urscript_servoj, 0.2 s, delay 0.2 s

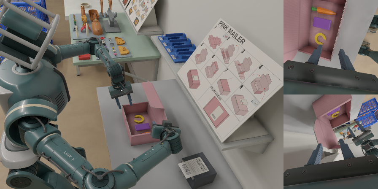R joints 84 57 -89 85 -35 57 -65, 533 -178 208, 13 86 -49, -97 22 14, 48. L joints 80 33 -83 115 71 -86 -10, 429 61 133, 23 -13 -96, -97 1 -23, 48. Torso joints 378. Base. Camera 215 -849 981, 24 73 -64, 96 -26 6
servoj([1.4585, 1.0029, -1.5462, 1.4850, -0.6177, 0.9897, -1.1431]) # right
rq_move(143) # right
servoj([1.4010, 0.5726, -1.4471, 2.0104, 1.2455, -1.4957, -0.1723]) # left
rq_move(143) # left
set_torso([0.378])
set_base([0.000, 0.000, 0.0000])

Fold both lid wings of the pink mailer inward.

servoj([1.6846, 0.7925, -1.6686, 1.3391, -0.9603, 1.1912, -1.1289]) # right
servoj([1.3845, 0.9036, -1.2864, 2.0023, 1.5062, -1.3969, -0.5278]) # left
